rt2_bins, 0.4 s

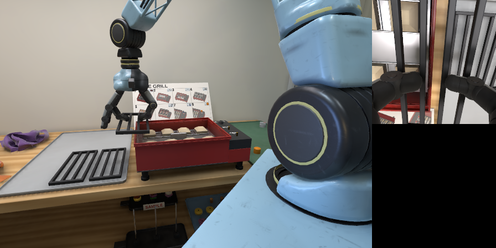R 619 -66 179, 1 0 -100, 65 76 1, 29, tips 0 -28 160, 30 95 176, 0 25 161, -30 95 176. Base. Camera 66 360 372, 57 -76 -30, -80 -60 0

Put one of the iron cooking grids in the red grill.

0 74 72 137 128 128 128 230 128 128 128 128 128 128 128 128 128 128 128 128 128 128 128
